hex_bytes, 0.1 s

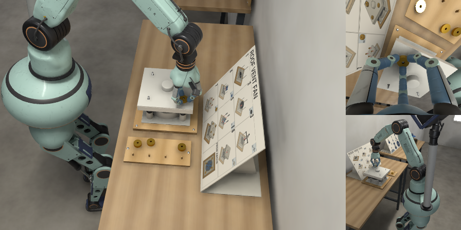R 49 938 862, 0 100 0, -99 0 16, 21, tips 0 -18 146, 15 9 146, -18 9 147. Base. Camera 1071, 1 77 64, 100 -1 0

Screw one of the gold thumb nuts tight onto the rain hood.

8017FB7FA800800800F4D800800800800800800800800800800800800
